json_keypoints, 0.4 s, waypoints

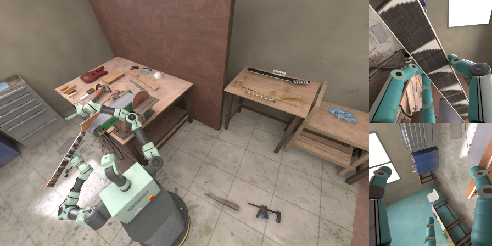R 752 -41 1259, 80 44 -41, -59 46 -66, 142, tips 0 -82 147, 72 41 146, -72 41 147. L 679 199 1000, 99 16 0, -7 42 90, 37, tips 0 42 149, 9 -16 148, -10 -16 148. Base. Camera -515 -75 2022, 52 -42 -75, -71 -69 -11
{"right": {"points": [655.8, -93.8, 1308.2, 799.6, -78.3, 1313.2, 704.1, -3.9, 1205.4], "thumb": [0.0, -82.0, 146.6], "index": [71.5, 41.4, 146.3], "middle": [-71.7, 41.3, 146.7]}, "left": {"points": [560.4, 179.0, 1000.5, 676.8, 210.6, 1025.9, 680.7, 186.7, 974.5], "thumb": [0.0, 42.0, 149.0], "index": [9.5, -16.0, 148.2], "middle": [-10.0, -15.7, 147.9]}, "base": [0.0, 0.0, 0.000]}

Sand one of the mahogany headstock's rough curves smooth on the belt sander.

{"right": {"points": [659.6, -102.8, 1304.5, 803.5, -87.5, 1308.5, 707.1, -12.1, 1202.1], "thumb": [0.0, -81.8, 146.7], "index": [85.3, 53.6, 136.3], "middle": [-72.0, 42.0, 146.8]}, "left": {"points": [562.6, 170.6, 1003.3, 679.4, 199.6, 1022.0, 682.4, 181.6, 983.9], "thumb": [0.0, -3.3, 129.3], "index": [-2.4, 15.5, 134.0], "middle": [1.4, 15.0, 134.0]}, "base": [0.0, 0.1, 0.000]}
